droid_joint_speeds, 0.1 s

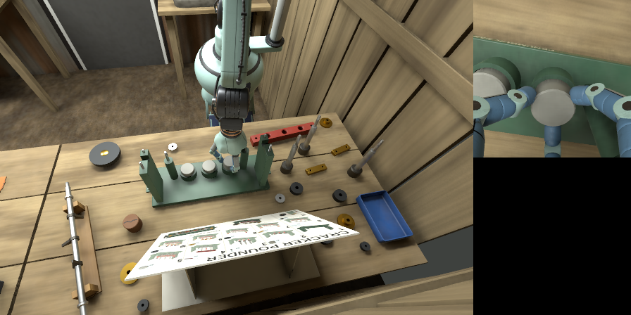R joints 11 30 103 2 38 -82, 467 -96 66, 0 -1 -100, 33 94 -1, 37, tips 0 -26 146, 24 14 146, -22 14 146. Torso joints 238. Base. Camera 872 -172 685, -55 13 -82, 18 98 4

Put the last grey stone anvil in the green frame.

[-0.01, 0.06, 0.00, 0.00, -0.06, 0.01, 0.84, 0.000, 0.011, -0.009, 0.000, 0.000, 0.000, -0.013, -0.001, 0.004, 0.000, 0.000, 0.000, 0.00]
